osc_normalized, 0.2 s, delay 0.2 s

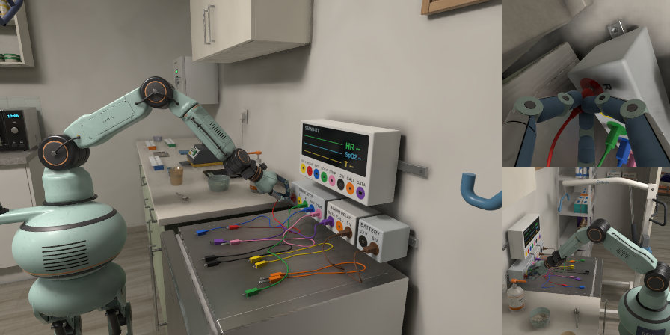R -215 -749 84, -1 -80 -60, -86 -30 41, 4, tips 0 -14 145, 3 1 140, -11 7 146. Base. Camera -1229 -205 483, 90 -35 -24, -37 -93 0

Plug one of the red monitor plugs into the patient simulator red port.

[0.001, -0.005, 0.001, 0.000, 0.000, 0.000, 1.00, 0.000, 0.000, 0.000, 0.000, 0.000, 0.000, 0.000, 0.000, 0.000, 0.000, 0.000, 0.000]
